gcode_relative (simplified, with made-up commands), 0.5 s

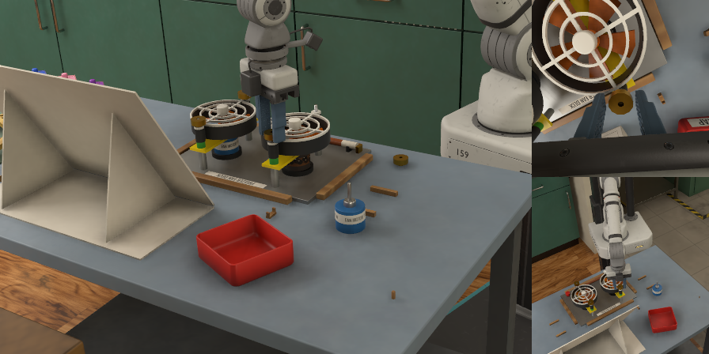R 589 -136 113, 1 0 -100, 17 98 0, 34. Base. Camera 1481 894 699, -58 -68 -44, -74 67 -7

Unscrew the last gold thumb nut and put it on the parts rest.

G91 G1 X0.1 Y0.3 Z-0.4 A0.6 B0.1 C-59.8 S34.0
